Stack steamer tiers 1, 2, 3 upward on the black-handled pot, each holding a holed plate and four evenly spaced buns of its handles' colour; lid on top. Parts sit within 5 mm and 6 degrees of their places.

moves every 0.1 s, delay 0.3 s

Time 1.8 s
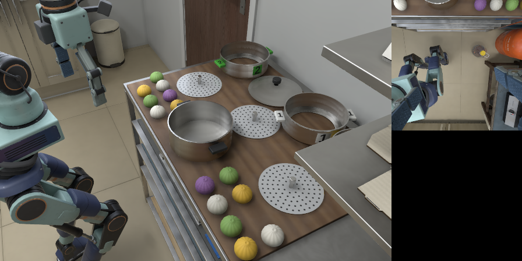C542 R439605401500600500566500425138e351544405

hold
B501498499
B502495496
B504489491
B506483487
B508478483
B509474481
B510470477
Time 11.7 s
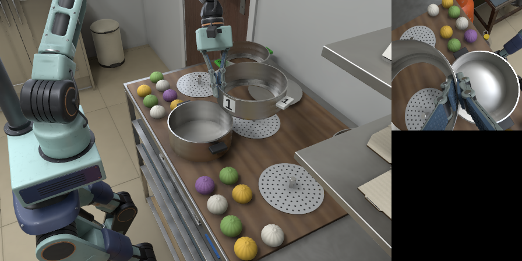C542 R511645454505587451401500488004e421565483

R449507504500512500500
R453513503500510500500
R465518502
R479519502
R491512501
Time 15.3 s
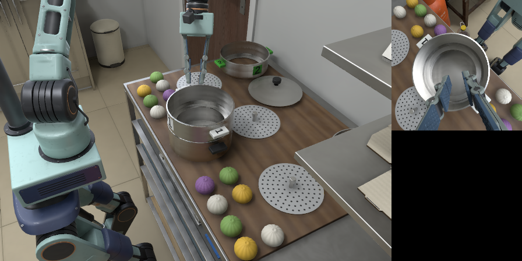C542 R505639465496592462400496500026e421561480

R548517513513487501500
R546521513513487501500
R544526512513487500500
R540531511512488500500
R536536510511489500500
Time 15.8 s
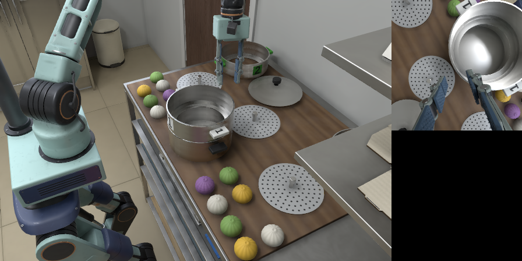C542 R530646472499599483403495477042e445564475

R531541508509492500500
R525545506505496500500e527527500
R516543504503498499500e518525504
R509537502
R504524500
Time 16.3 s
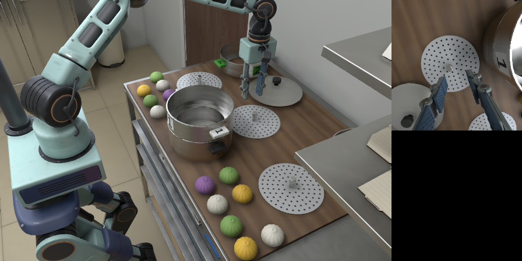C542 R549665476499600499408499461042e464576471

R501511501
hold
R500499500500500500500
hold
hold
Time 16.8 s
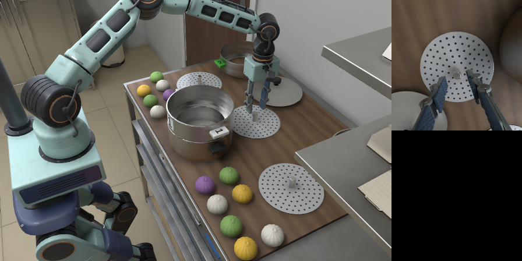C542 R551676477500600501408500460042e467581472

R499510500
R499520500
R500524500
R500520499
R500511499
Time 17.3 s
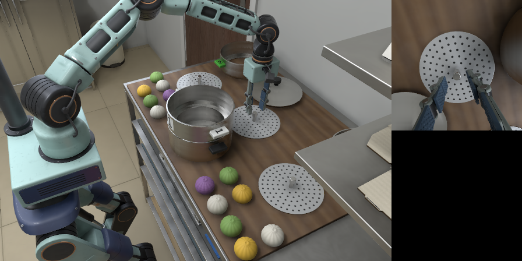C542 R551680477500600501408500460042e468583472

hold
hold
R500500501500500500460
R500500501500500500460
R500500500500500500461
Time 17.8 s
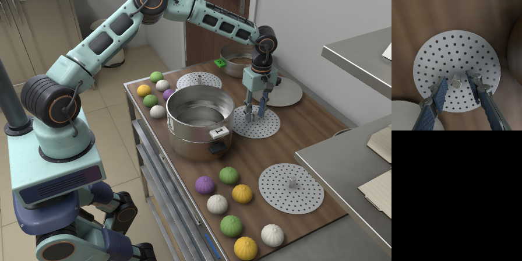C542 R551686477500600501408500460042e469585472

hold
hold
hold
R500497500
R500485500
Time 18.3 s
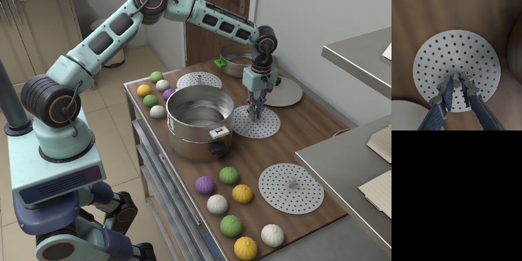C542 R551686477500600501408500460016e469585472

R500470500
R500455500
R501450501e494484495
R510453505
R519458509
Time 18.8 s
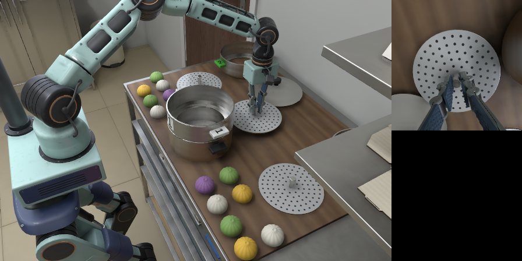C542 R551674477500600501408500460016e467580471

R522460509
R516458508
R498458500
R480459491
R465463484
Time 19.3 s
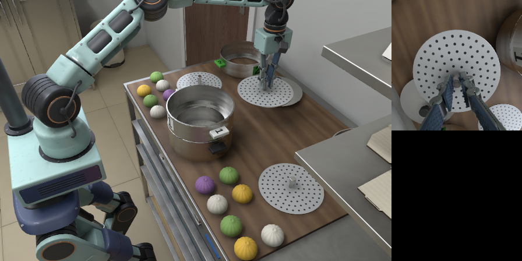C542 R559650481499600500408500460016e473581464

R458471480e456460504
R455479478
R453483477
R452488476
R452494476
